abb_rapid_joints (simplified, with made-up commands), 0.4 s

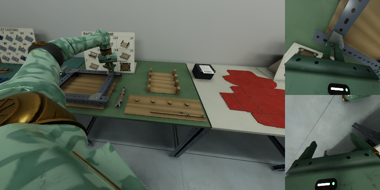R joints 41 122 -22 122 148 -99 47, 341 -457 208, 0 -1 -100, 0 100 -1, 110. L joints 112 78 -102 66 127 -105 73, 475 629 76, 0 0 -100, -79 62 0, 12. Torso joints 218. Base. Head 42 46. Camera 179 54 447, 51 47 -72, 67 -74 0
T_ROB_R: MoveAbsJ [40.8,121.7,-22.2,122.0,148.2,-99.1,46.9], v10, fine, tool0;
T_ROB_R: g_MoveTo 110.0;
T_ROB_L: MoveAbsJ [111.5,77.6,-101.6,65.7,126.5,-105.2,72.8], v10, fine, tool0;
T_ROB_L: g_MoveTo 12.3;
Set_torso [218.1];
Set_base [0.0,0.0,0.0];
Set_head [42.4,45.8];

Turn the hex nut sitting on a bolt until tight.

T_ROB_R: MoveAbsJ [40.7,121.7,-22.1,122.0,148.2,-99.1,46.9], v10, fine, tool0;
T_ROB_L: MoveAbsJ [106.2,77.5,-94.7,65.3,125.7,-107.1,20.9], v80, fine, tool0;
T_ROB_L: g_MoveTo 9.2;
Set_base [0.1,0.1,0.0];
Set_head [42.2,45.8];
